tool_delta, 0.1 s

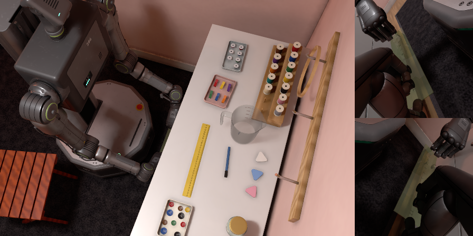R -183 1977 561, 20 98 -7, 33 0 94, 4, tips 21 24 130, 23 39 94, 7 52 89, -12 48 79, -25 46 71. L -103 1976 800, 20 98 -7, 34 0 94, 4, tips 21 -24 130, 24 -39 94, 7 -52 88, -12 -48 79, -26 -46 71. Camera 2208, -4 92 40, 100 5 0

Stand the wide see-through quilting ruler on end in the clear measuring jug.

R493504473500500500497t500504498i500500500m500500500r500501500l500500500 L494496472500500500497t499495498i500500501m500500501r500500501l500500499
